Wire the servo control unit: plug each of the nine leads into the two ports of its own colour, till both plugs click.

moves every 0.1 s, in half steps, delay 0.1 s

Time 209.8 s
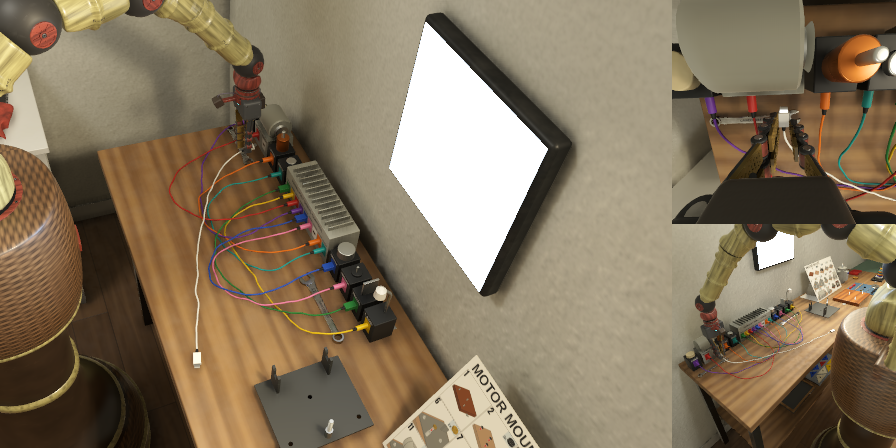C547 R474809603500600500543500410016e422667547

R475462487500498500500
R451448481498486500500
R428448478494470499500
R411464484490452500500
R404484489486436501500
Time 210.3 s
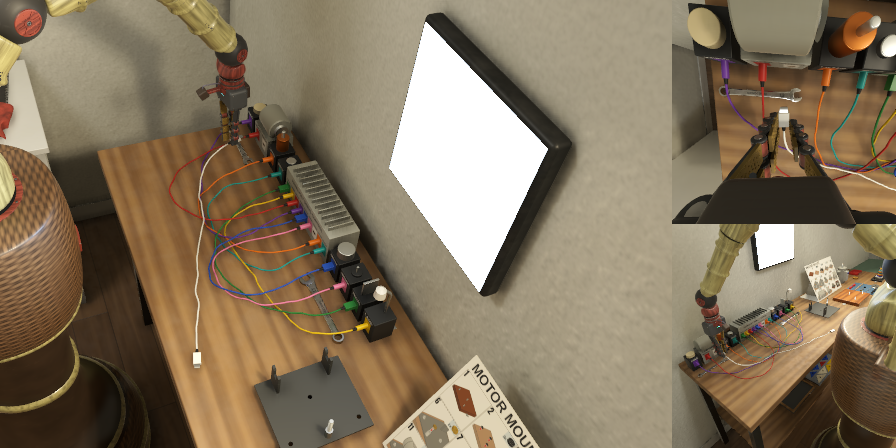C547 R462799600501600498557497418016e416654545

R409502492484430501500
R415508493484430503500
R417510495487430505500
R417514493485430507500
R415518495485432507500
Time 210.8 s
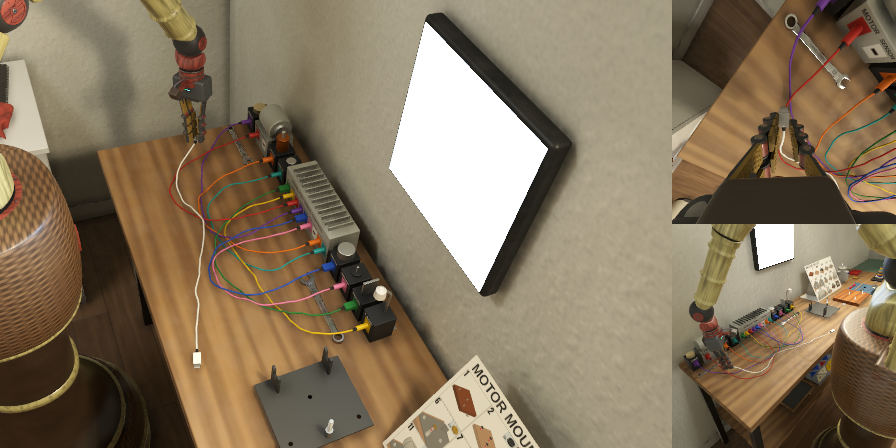C547 R438801599505599486595492471016e402649551

R416522497486434509500
R424530499486442509500
R434536497488452509500
R453538498493468506500
R469536496497482505500
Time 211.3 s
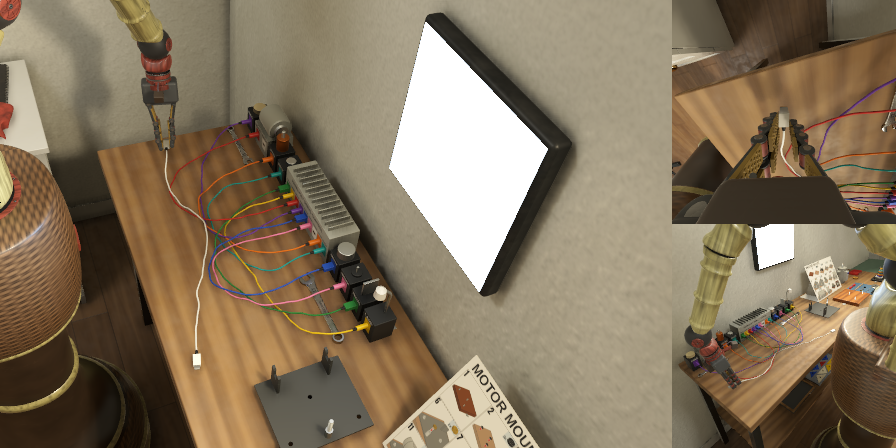C547 R418810599508597476597499526016e390655560

R483528495
R489520496
R495510497502500500500
R497502496502500500510
hold
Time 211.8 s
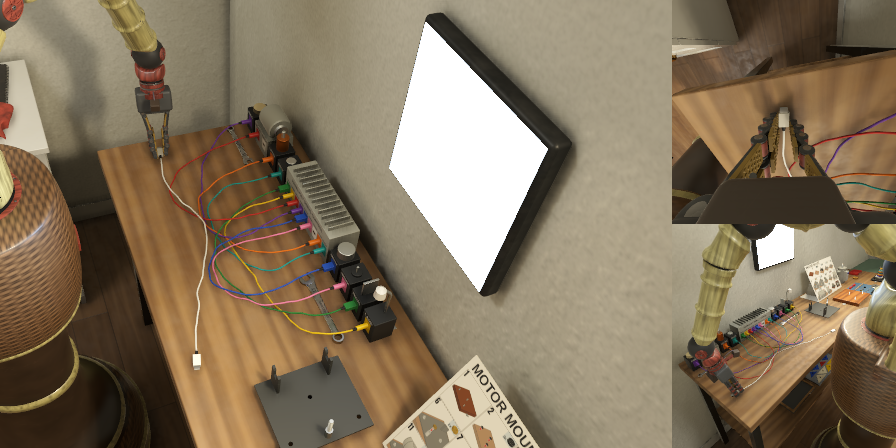C547 R414817598508597476595500531016e388660563

R500498498500500500500
hold
hold
hold
R497496496500500500520
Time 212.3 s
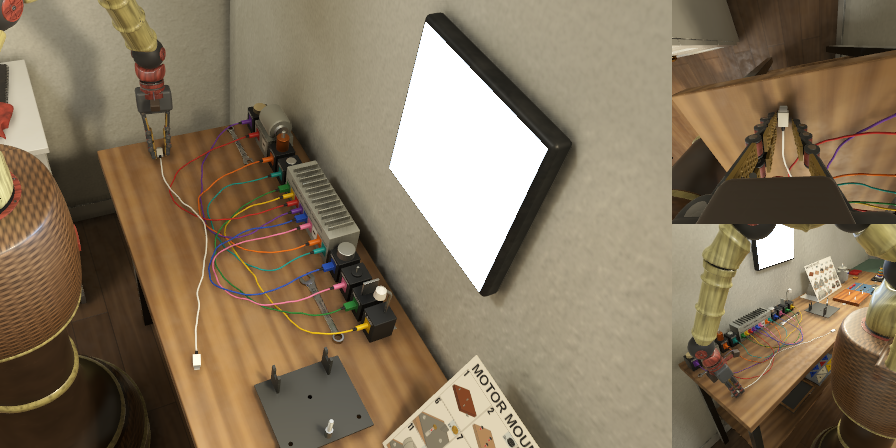C547 R414817599507597476595500531025e388661563

R499488496502500500500
R499478496506502501500
R501468494515502503500
R500464492520504506500
R500464492522504508500
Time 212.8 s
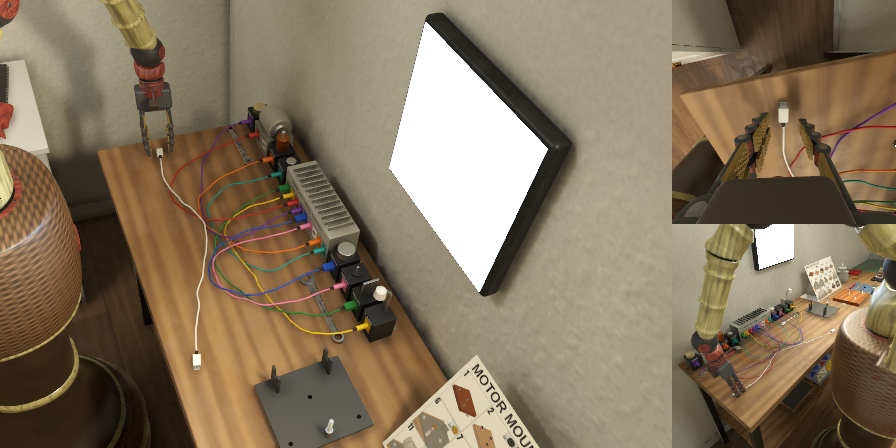C547 R414813598506598483595500530046e389655560

R501468494522504508500
R499476496520502506500
R502484498513502503500
R499492496507502503500
hold
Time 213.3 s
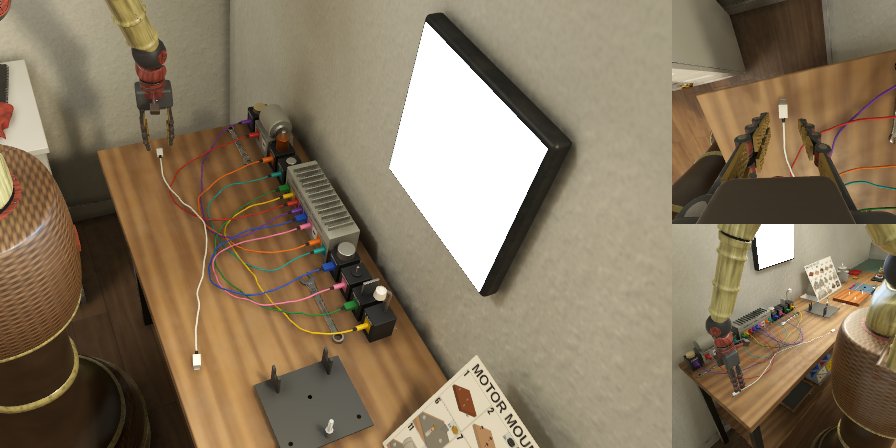C547 R415807597500600499596500527046e392645552

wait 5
R499496496
hold
hold
hold
R500520498500500500480
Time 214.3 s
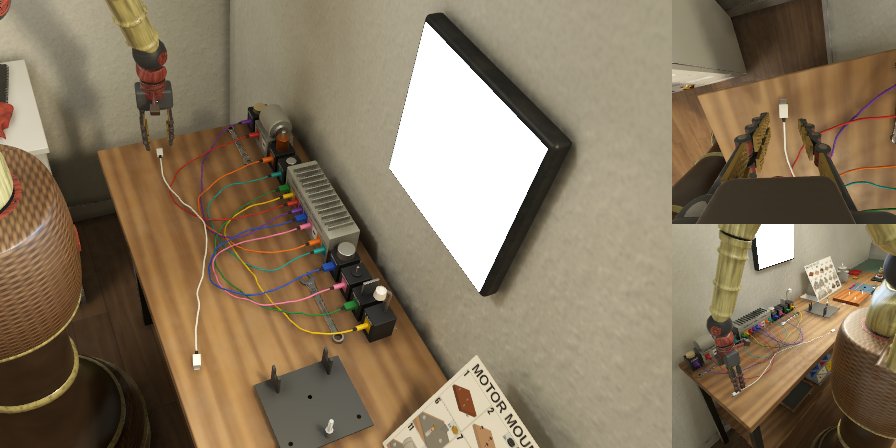C547 R415807597500600500596500527046e392645552

R498542498500502500500
R497548496
R500536498
R499524496
R499512496
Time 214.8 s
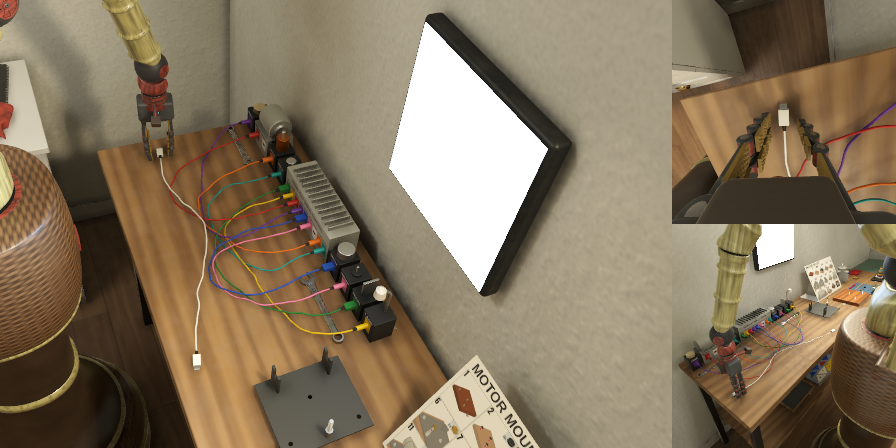C547 R414817597500600499597501526039e393653555

R499504496
hold
R497502496500500500490
R497502496500500500490
R497502496500500500490
hold
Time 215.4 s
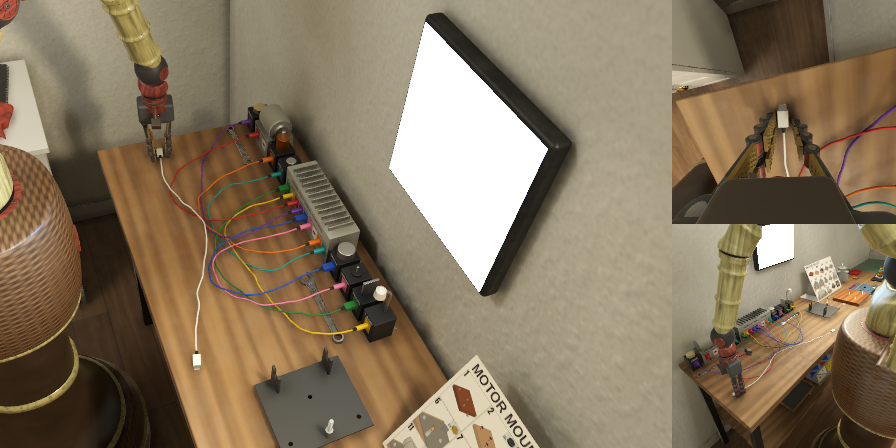C547 R415818597500600500597500526026e394654555

R497502496500500500490
R499500496500500500482
hold
hold
hold
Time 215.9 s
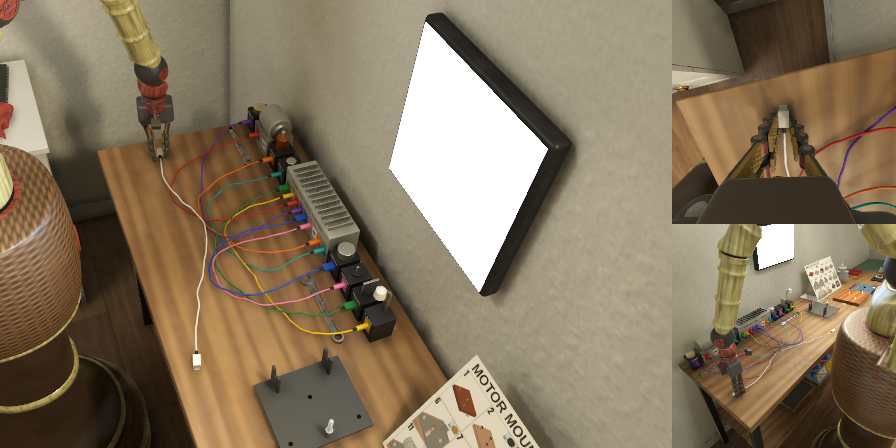C547 R414818597500600500597500526016e394654556

R499500496
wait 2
R499482496
R502460498500504500500
R518432500500522500500
R541420500500540500500
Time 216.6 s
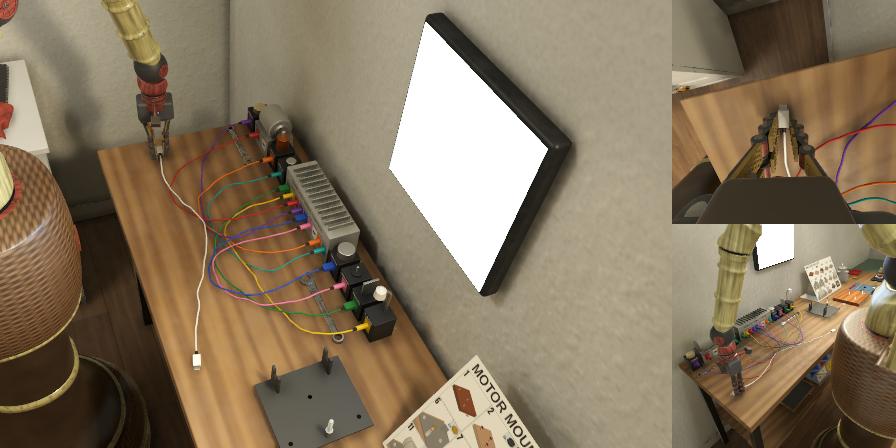C547 R415815597500600500597500525016e393651554

R567434500500556500500
R587460505500564500500
R593478507500566500500
R591486508500566500500
R587488505500568498500
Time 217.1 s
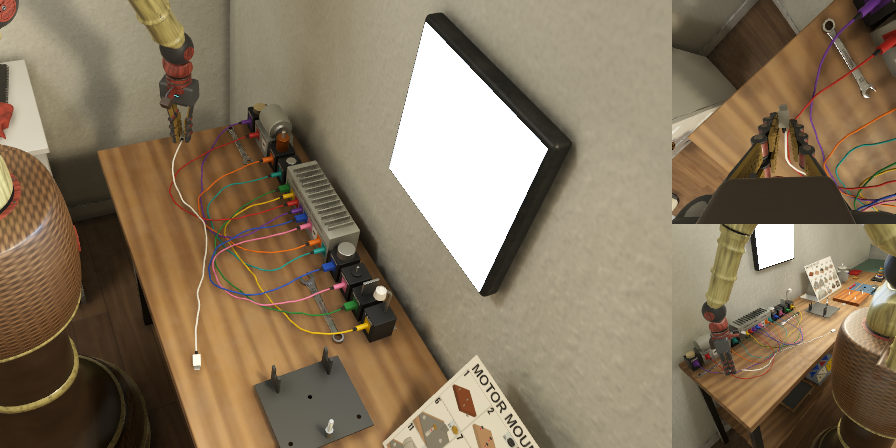C547 R433801598499600500596501474016e401645548

R586486503500568498500
R591488504502566498500
R593492505502562498500
R589506506500554498500
R577522505500544500500
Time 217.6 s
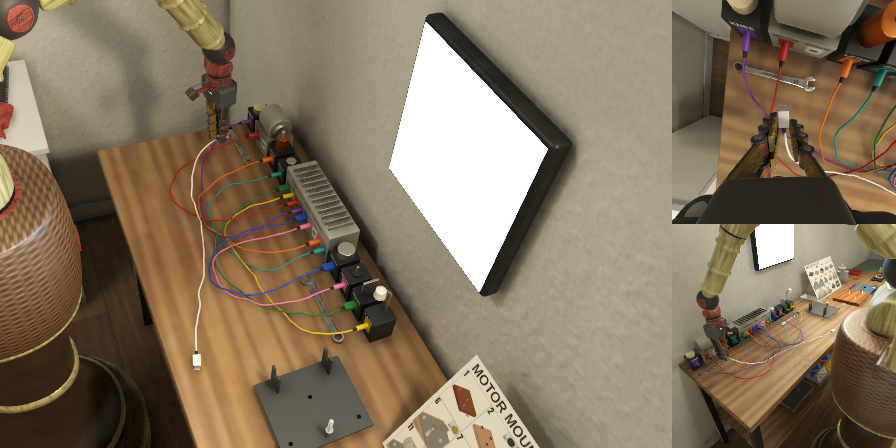C547 R459799600500600500562500422016e413651545

R552536504502528500500
R531538504502512498500
R517528505
R511516504
R509504502
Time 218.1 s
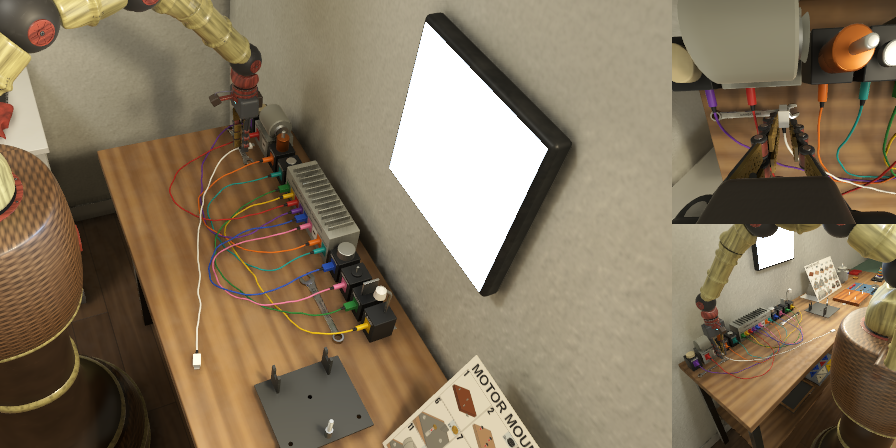C547 R472808602499600500543500410016e421664547

R506498501
R504496499
hold
hold
hold
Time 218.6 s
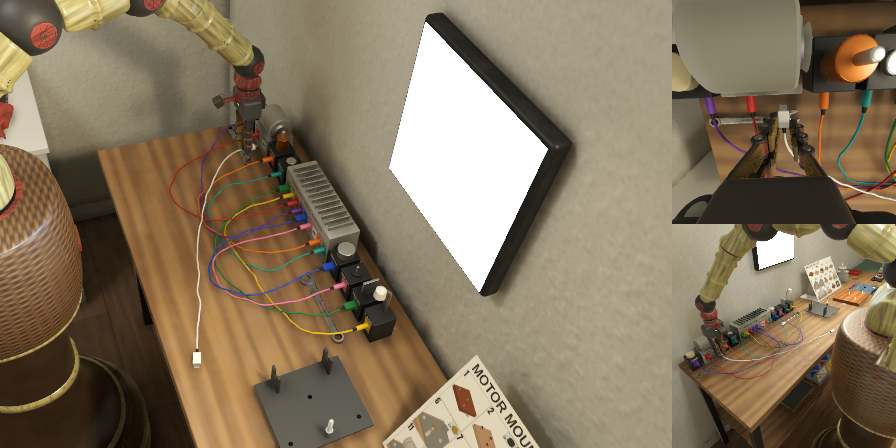C547 R474809603500600500543500410016e422666547

hold
R506496501
R513496505500498500500
R516496507
R513496505
R515496503
R518492507502500498500
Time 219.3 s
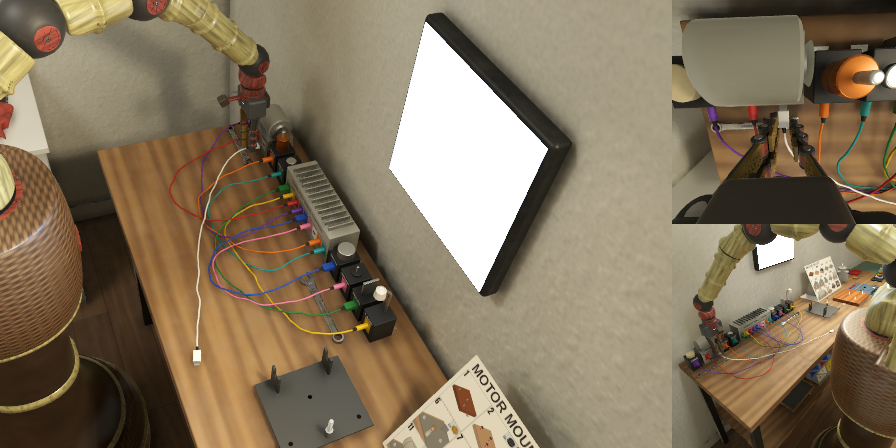C547 R478809605500600500544500410016e424669547

R515492505
R516490507
R520488510503500495500
R523486512
R520486510
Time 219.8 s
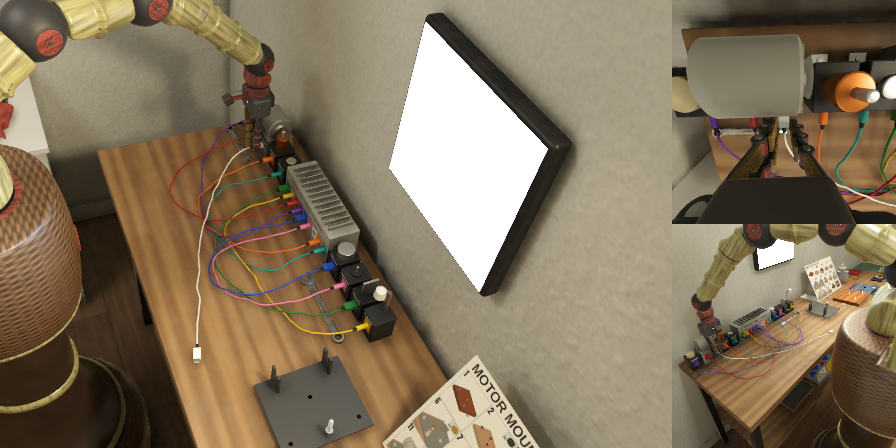C547 R480809606499600499544499410016e425672548

hold
hold
R507490503504500497510
R498494498502500498505
R497496496
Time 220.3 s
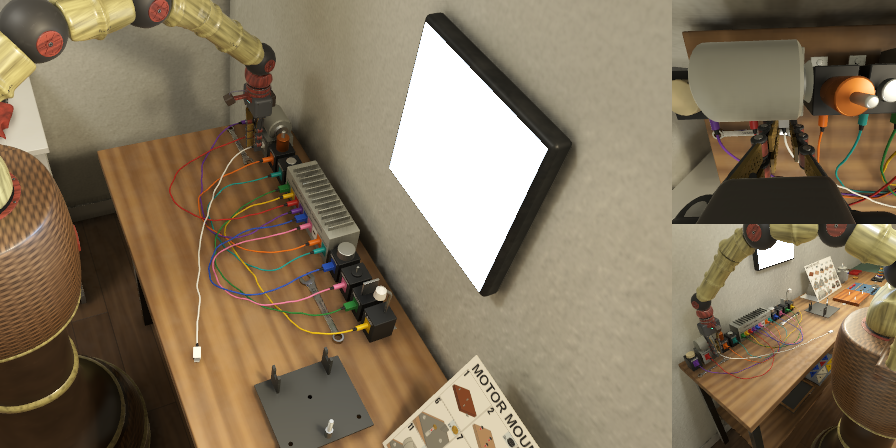C547 R481809606499600499544500410016e425673548

hold
hold
R493494497
hold
hold
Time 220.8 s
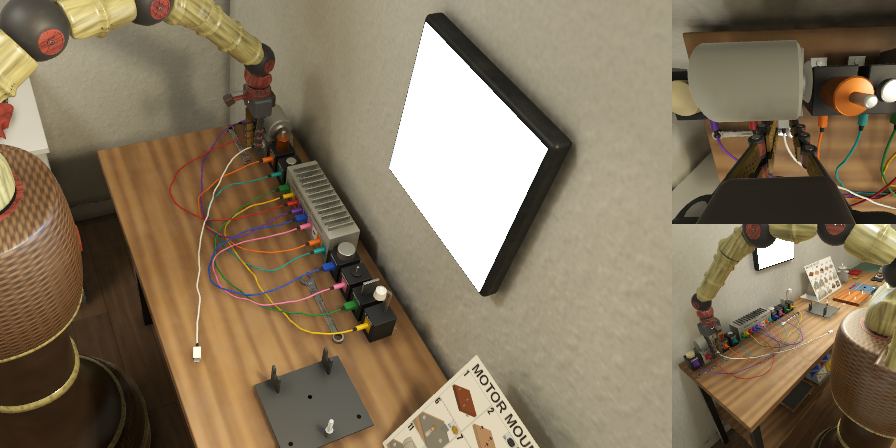C547 R481809606500600500544500410021e425671547

hold
R494476493
R490454484502502500525
R486442452502508500500
R480448412500516502500
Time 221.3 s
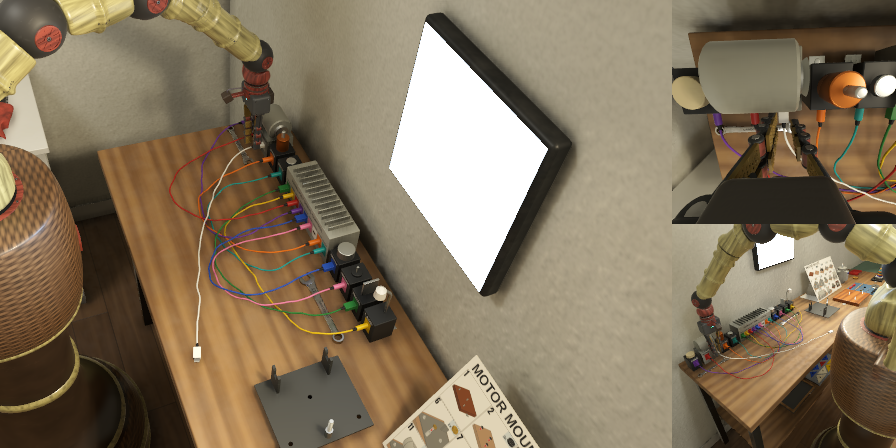C547 R480805605501600500544500410021e423666546

R482468385500526502500
R488488372498534500500
R489502367498538500500
R487502370498542500500
R485500368498546502500
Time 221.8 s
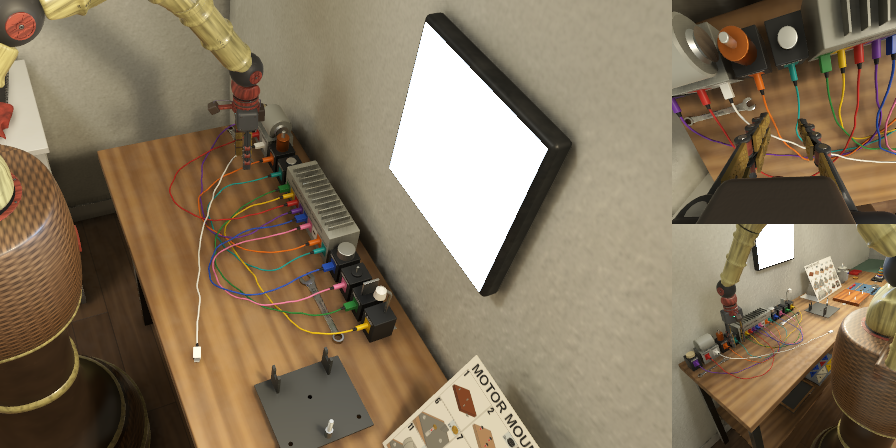C547 R476798575501600501519501402046e424648531

R487498368498546502500
R487500368498548500500
R487500368498550500500
R487500368498552500500
R487500368498552500500
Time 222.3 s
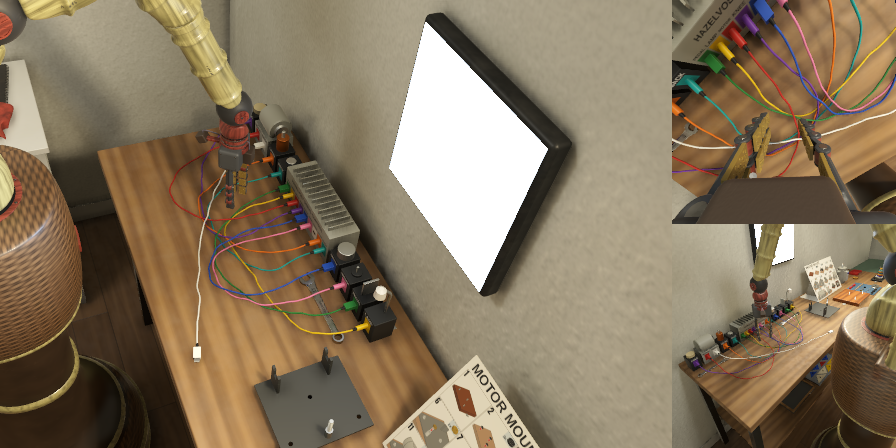C547 R472799540500600501474501403046e427638513

R487502368498552500500
R489500367498550500500
R489500369498550500500
R487502368498550500500
R487500368498548500500
